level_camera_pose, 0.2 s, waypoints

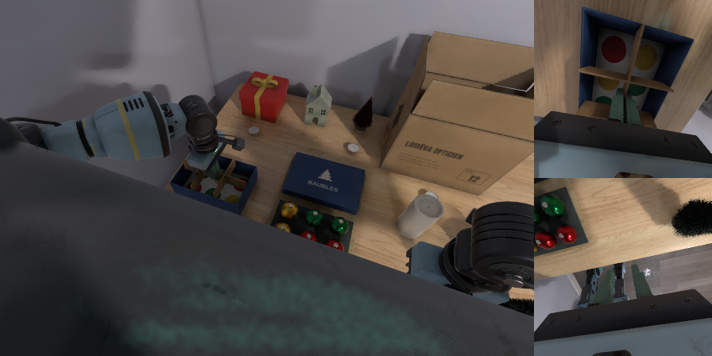R 267 481 106, 0 100 0, 94 -1 -35, 30. L -146 590 435, 2 100 0, -35 0 -94, 2. Base. Head 21 54. Camera 1430, 0 81 58, 100 0 0
R567620276500600500594499465030 L463648359502600500465500406002 B500500500 E500500

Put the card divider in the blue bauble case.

L463648359503600500465501406003
